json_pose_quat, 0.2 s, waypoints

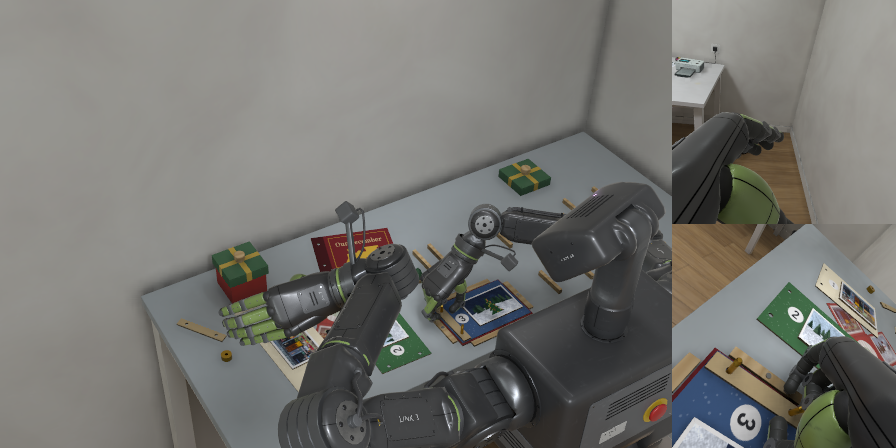R 474 -60 805, -3 0 -100, -5 100 0, 14, tips 17 26 108, 17 65 108, 6 45 63, -10 43 56, -22 42 51. L 323 420 1215, 73 27 -62, 22 -96 -17, 96, tips 15 12 123, 21 -106 124, 4 -106 125, -13 -107 122, -28 -104 102. Base. Camera -649 838 2250, 66 -38 -64, -50 -87 0
{"right": {"position": [0.474, -0.060, 0.805], "rotation": [0.013, 0.025, -1.000, -0.001], "gripper": 0.014, "thumb": [0.017, 0.026, 0.108], "index": [0.017, 0.065, 0.108], "middle": [0.006, 0.045, 0.063], "ring": [-0.010, 0.043, 0.056], "little": [-0.022, 0.042, 0.051]}, "left": {"position": [0.323, 0.420, 1.215], "rotation": [0.123, -0.899, -0.063, -0.416], "gripper": 0.096, "thumb": [0.015, 0.012, 0.123], "index": [0.021, -0.106, 0.124], "middle": [0.004, -0.106, 0.125], "ring": [-0.013, -0.107, 0.122], "little": [-0.028, -0.104, 0.102]}, "base": [0.000, 0.000, 0.000]}

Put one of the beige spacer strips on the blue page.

{"right": {"gripper": 0.016, "thumb": [0.017, 0.025, 0.106], "index": [0.017, 0.069, 0.108], "middle": [0.006, 0.043, 0.072], "ring": [-0.010, 0.041, 0.063], "little": [-0.021, 0.040, 0.057]}}
